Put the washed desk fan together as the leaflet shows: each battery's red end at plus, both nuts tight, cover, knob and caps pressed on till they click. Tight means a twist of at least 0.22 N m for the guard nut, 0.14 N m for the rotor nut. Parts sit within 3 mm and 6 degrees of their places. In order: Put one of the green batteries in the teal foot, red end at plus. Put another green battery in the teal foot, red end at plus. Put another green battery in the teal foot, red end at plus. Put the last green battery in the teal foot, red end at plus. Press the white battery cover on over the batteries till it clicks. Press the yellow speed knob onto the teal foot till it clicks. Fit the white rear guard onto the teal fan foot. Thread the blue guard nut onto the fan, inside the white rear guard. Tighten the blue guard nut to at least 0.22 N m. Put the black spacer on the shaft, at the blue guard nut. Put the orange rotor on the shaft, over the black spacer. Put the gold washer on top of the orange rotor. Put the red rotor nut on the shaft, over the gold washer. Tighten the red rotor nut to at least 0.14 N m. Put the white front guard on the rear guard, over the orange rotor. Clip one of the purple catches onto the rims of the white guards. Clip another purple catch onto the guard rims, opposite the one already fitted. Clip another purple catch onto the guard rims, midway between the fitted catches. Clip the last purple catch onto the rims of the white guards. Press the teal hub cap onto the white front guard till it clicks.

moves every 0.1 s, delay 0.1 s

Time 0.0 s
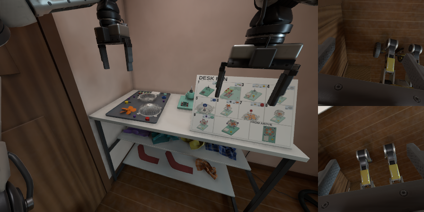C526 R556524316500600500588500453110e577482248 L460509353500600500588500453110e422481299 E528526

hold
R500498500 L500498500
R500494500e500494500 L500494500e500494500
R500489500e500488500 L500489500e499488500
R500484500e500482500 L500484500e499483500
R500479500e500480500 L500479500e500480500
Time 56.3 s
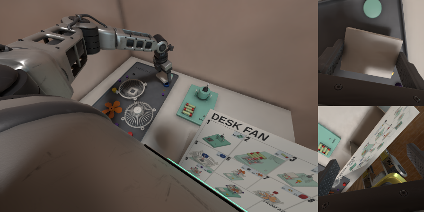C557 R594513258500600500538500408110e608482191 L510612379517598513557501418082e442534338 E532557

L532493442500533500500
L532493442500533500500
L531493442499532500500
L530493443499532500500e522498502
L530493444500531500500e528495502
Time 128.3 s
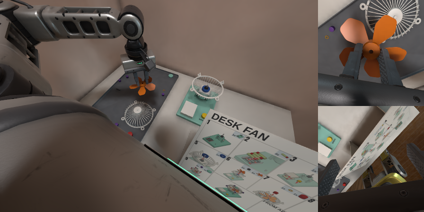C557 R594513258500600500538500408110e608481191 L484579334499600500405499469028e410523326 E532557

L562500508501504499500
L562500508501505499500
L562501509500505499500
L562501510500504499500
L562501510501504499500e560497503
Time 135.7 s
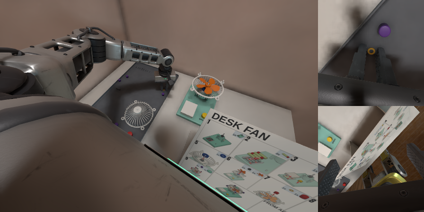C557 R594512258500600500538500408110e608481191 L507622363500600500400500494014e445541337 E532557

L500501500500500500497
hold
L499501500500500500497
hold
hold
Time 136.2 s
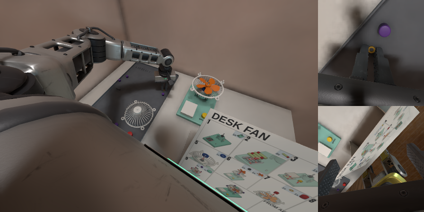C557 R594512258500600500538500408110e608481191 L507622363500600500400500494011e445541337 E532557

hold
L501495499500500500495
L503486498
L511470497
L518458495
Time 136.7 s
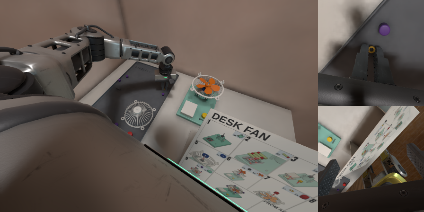C557 R594512258500600500538500408110e608481191 L509616362500600500400500494011e444539337 E532557

L525450493499501500500e512478505
L530447490e518476505
L532446489e523477504
L534449489e526480502
L539459488500501500500e534484500
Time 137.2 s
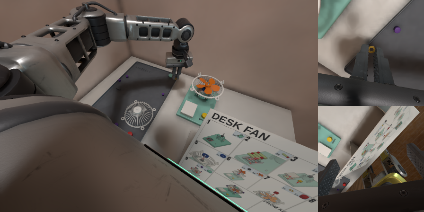C557 R594513258500600500538500408110e608481191 L522591357500600500400500495011e451529339 E532557

L546472486e544488497
L554485483500501500500e551493492
L558495482501501500500e556496487
L553502483501501500500
L544505486
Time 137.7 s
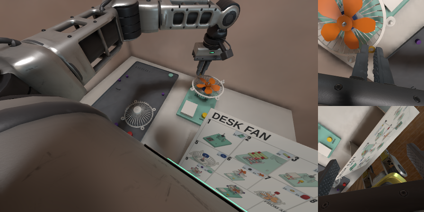C557 R594511258500600500538500408110e608481192 L552579348499600500400499497011e482522334 E532557

L528507491
L514508496
L505507499
L501505500
hold
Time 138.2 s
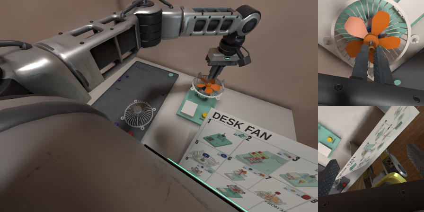C557 R594511258500600500538500408110e608481192 L560582345500600500400500497011e490524330 E532557

L500501501
hold
L500500500
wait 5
L499502501
L499506501
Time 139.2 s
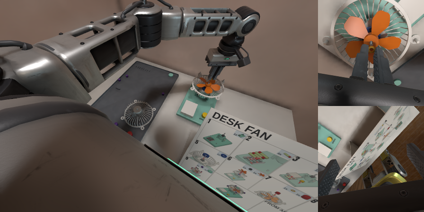C557 R594511258500600500538500408110e608481192 L560583346500600500400500497011e490525330 E532557

L500511501
L500512501
L500510501
L500506500
L500503500
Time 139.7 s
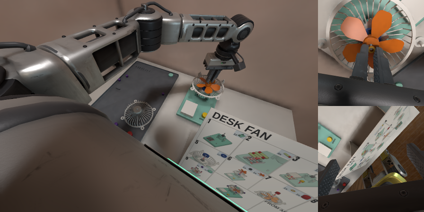C557 R594511258500600500538500408110e608481192 L560588346500600500400500497011e490527330 E532557

hold
L500500500
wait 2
L500502500
L500505500
L500506500
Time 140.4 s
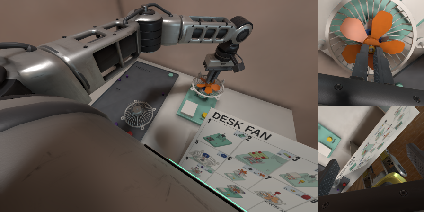C557 R594511258500600500538500408110e608481192 L560589346500600500400500497011e490528330 E532557

L500505500
hold
hold
hold
L500500500500500500510
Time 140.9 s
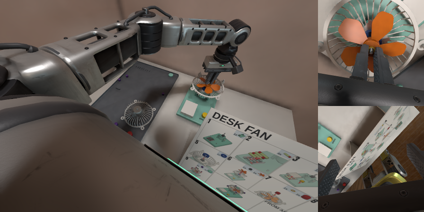C557 R594511258500600500538500408110e608481192 L560590346500600500400500497011e490529329 E532557

L500500500500500500508
hold
hold
L500497500
L500490500
L497483499500498500500
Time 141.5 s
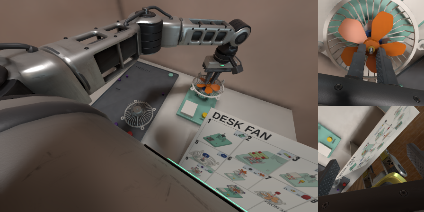C557 R594511258500600500538500408110e608481192 L560590346500600500400500497019e490529329 E532557

L491478496501493500500
L479482490503483500517
L464494482505472501500e464490517
Re500502501 L452506476506463503500e460495515
L445513472506457504500
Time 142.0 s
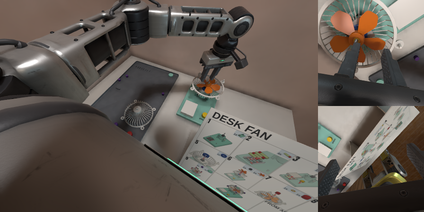C557 R594511258500600500538500408110e608481192 L548582340498600506406501466036e475523336 E532557

L442516470506454505500
L440517469505453506500
L440517468504454507500
L440517468502454508500e470509502
L441516467501454509500e468508501
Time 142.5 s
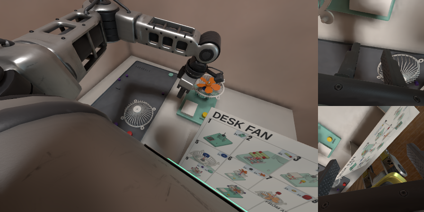C557 R594511258500600500538500408110e608481192 L520589326484598509455501411036e460526339 E532557

L441516466500453509500e464510499
L441517465498453509500
L442516464496454509500
L443516464495454508500
L445516464495454507500
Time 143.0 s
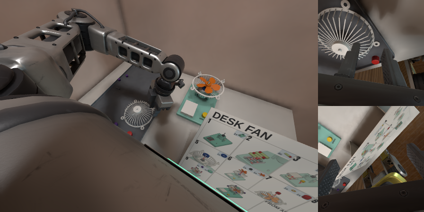C557 R594511258500600500538500408110e608481192 L489598308470594487539500408036e439532337 E532557

L451517468495459506500
L461518474495467505500
L474517483496477503500
L487515492498489501500
L496510497499497500500
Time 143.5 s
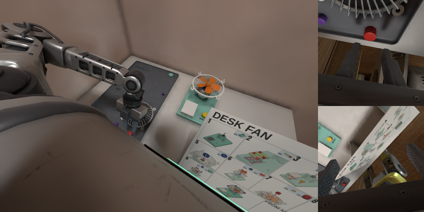C557 R594511258500600500538500408110e608481192 L465608292480589460589500454036e409534324 E532557

hold
L500501500500500500500
hold
hold
Re502496499 L499503498e502497501
L498506496
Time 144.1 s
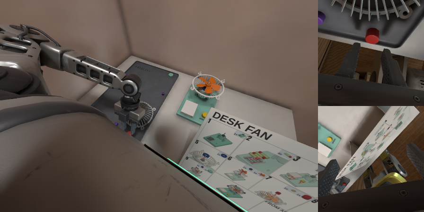C557 R594511258500600500538500408110e608481192 L465610292480589460589500455036e409534324 E532557

L498511496
L498513497
L498513498
L499513499
L500510500
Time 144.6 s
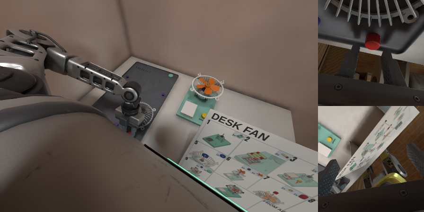C557 R594513258500600500538500408110e608482191 L464617290480589459589500455036e410538324 E532557

L501506501
L501503500
hold
hold
L500500500500500500465
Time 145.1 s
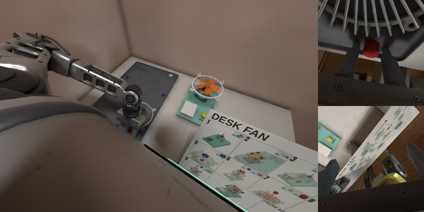C557 R594513258500600500538500408110e608482191 L464620290480589459589500455036e412539325 E532557

hold
hold
hold
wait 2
L501494501500499500500
L504488502500498500500
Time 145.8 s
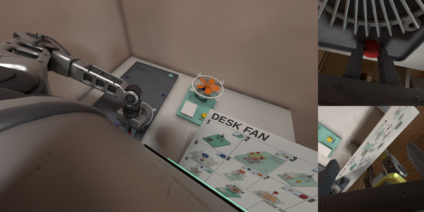C557 R594513258500600500538500408110e608482191 L464619290480589459590500456024e411539324 E532557

L515481505500495500500
L528477509500491501500
L543478514500486501500
L553480517500482500500
L558481519500480499500e533498517
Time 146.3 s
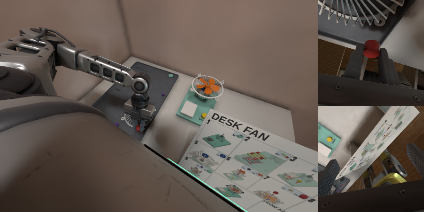C557 R594513258500600500538500408110e608482191 L482608296488589456597501475024e420538330 E532557

L559481520500479499500
L560481520500479499500
L559481520500480500500
L557481524500480500500
L555482528500480499500
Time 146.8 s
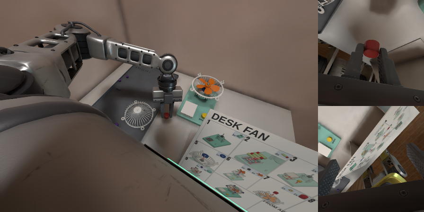C557 R594513258500600500538500408110e608482191 L510599306503589455600501509024e436538336 E532557

L552482533500479499500
L550481537501479499500e529492504
L548481540501480499500e531490503
L548482540501480500500e533491501
L548482541501480500500e536491499
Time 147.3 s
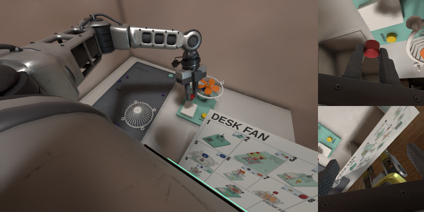C557 R594513258500600500538500408110e608482191 L538589325521589459589500546024e453535339 E532557

L547482540501480499500e537490497
L541486536501482499500
L533492530501485500500
L520499520501491500500
L509505510501496500500
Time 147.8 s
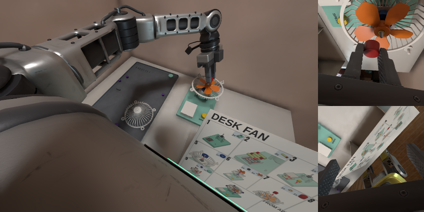C557 R594513258500600500538500408110e608482191 L560582343532589468570501571024e473531336 E532557

L503507504
L501505501
hold
hold
hold
L499503500
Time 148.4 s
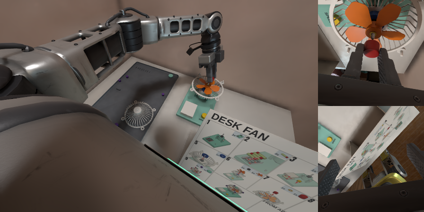C557 R594513258500600500538500408110e608482191 L561584345533589469569500573024e476531335 E532557

L499506500500499500500
L500509500
L500510500
L500508500
L500505500
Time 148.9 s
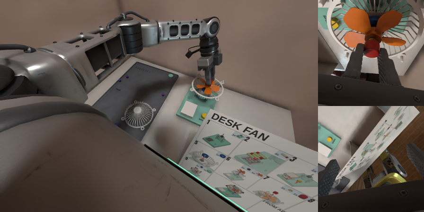C557 R594513258500600500538500408110e608482191 L561588344533589469568500573024e476533335 E532557

hold
hold
L500501500500500500510
hold
hold
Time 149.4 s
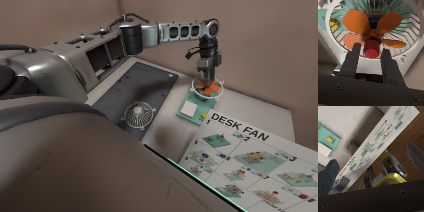C557 R594513258500600500538500408110e608482191 L561589344533589469568500573034e476534335 E532557

hold
L500500500501500501500
L499500500506500505500
L499501501511500511500
L499502501517500519500
L498502501521500523500e535475487
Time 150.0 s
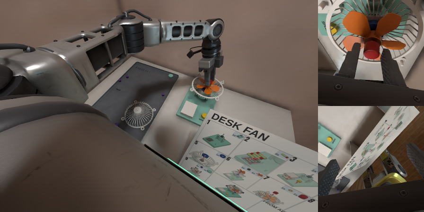C557 R594513258500600500538500408110e609482191 L561589345522595480568500573034e482529333 E532557

L499500502517500518500
L499499502510500510500
hold
L499501500501500501466
hold
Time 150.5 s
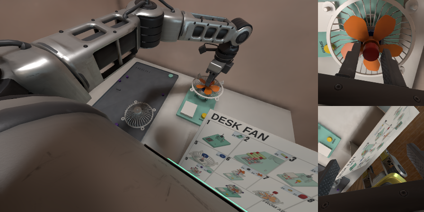C557 R594513258500600500538500408110e609482191 L560589345500600500568499573033e490524330 E532557

hold
hold
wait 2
L500501499499524500500
L500501499499548500500
L500501499500557500500
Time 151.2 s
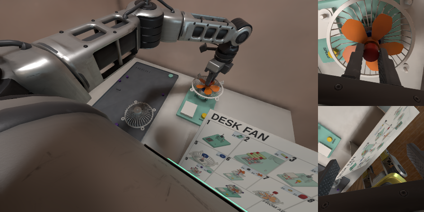C557 R594513258500600500538500408110e608482191 L560589345500600500583499555024e490525330 E532557

L500501499500557500500e500499500
L500501499500557501500
L500501499500557501500
L500501499500558501500
L499501499500558501500
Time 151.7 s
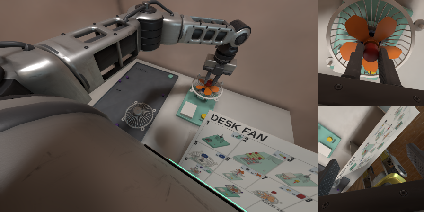C557 R594514258500600500538500408110e609482191 L560591345501600500589500454024e490526330 E532557

L499501499500557501500e500499500
L499501499500557501500
L499501499500558501500
L499501500500558501500
L499501500500557501500e501500499
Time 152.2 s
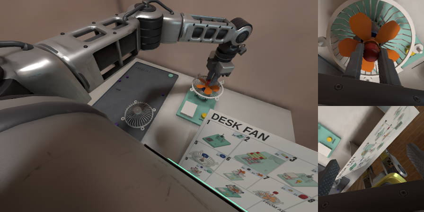C557 R594513258500600500538500408110e608482191 L560589345501600500503500400024e490526330 E532557

L499501500500557501500
L499501500500557501500
L499501500500557500500e499499500
L499501500500557500500
L499501500500557500500
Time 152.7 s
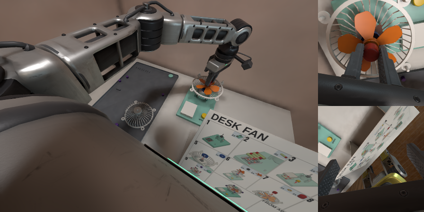C557 R594514258500600500538500408110e608482191 L560590345500600499414500449024e490527330 E532557

L499501501500557500500
L499501501501557500500
L500501501501557500500e500498501
L500501501500557500500
L500501501500557500500
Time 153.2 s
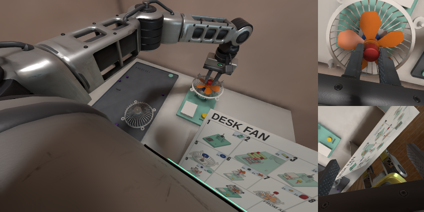C557 R594512258500600500538500408110e609481192 L560588345500600500414500551024e490525330 E532557

L500501500500553500500e501499500
L500501500500534500500
hold
hold
hold
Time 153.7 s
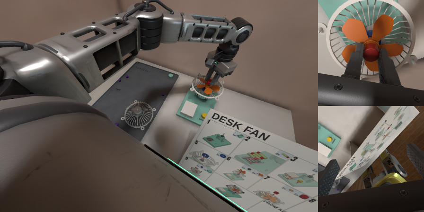C557 R594513258500600500538500408110e608482192 L560589345500600500459500591024e490526330 E532557

L500501500500500500510
hold
hold
hold
L501500500500496500500
L501500500500475500500
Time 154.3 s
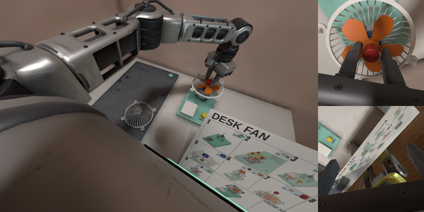C557 R594512258500600500538500408110e608482192 L560589345500600500460500592034e490526330 E532557

L500500500500453500500
L499500500500443500500e499498500
L499500500500442500500
L500500500500441500500
L500501500500441500500
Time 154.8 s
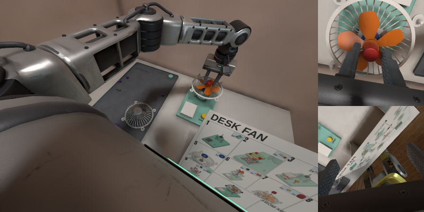C557 R594514258500600500538500408110e609482191 L560591345500600500407500536034e490527330 E532557

L501499501500441500500e501497500
L500500500500441500500
L500499500500441500500
L500499500500441500500
L500500500500441500500e502499500
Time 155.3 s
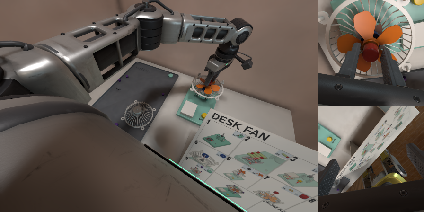C557 R594513258500600500538500408110e608482191 L560589345500600500434500425034e490526330 E532557

L500501500500441500500
L500500500500441500500e501498500
L500500500500441500500
L500500500500441500500
L500500500500441500500e500499500
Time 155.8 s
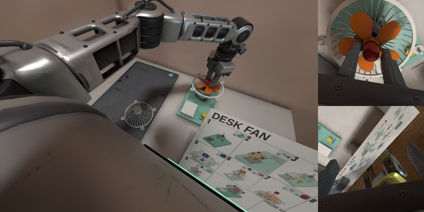C557 R594512258500600500538500408110e608481192 L560589345500600500526500404034e490525330 E532557

Re500498500 L500500500500441499500
L500500500500442499500
L500500500500441500500
L500501500499441500500
L500500500500441500500
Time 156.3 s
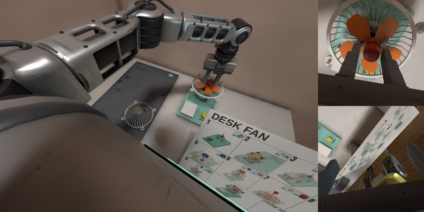C557 R594513258500600500538500408110e608482191 L560590345500600500598500480034e490525330 E532557

L499500500500441500500e498496500
L500500500500441500500
L500500500500441500500
L500501500500441500500
L500500500500445500500e500497501
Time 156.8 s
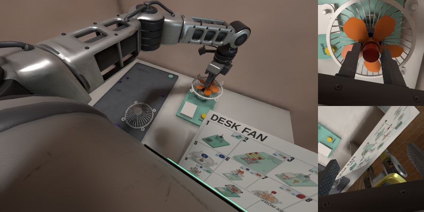C557 R594514258500600500538500408110e609482191 L560591345500600500562500578034e491526330 E532557

L500500500500466500500
L501499500501488500466
hold
hold
hold
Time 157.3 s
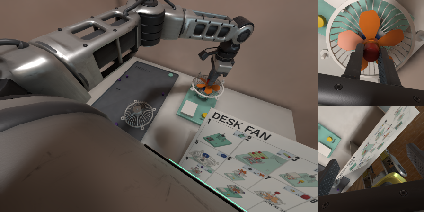C557 R594512258500600500538500408110e608481192 L560588345500600501515499599024e491523330 E532557

hold
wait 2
L499501500500524500500
L500501500500549500500
L500501500500558500500
L500501500500559500500e499499501
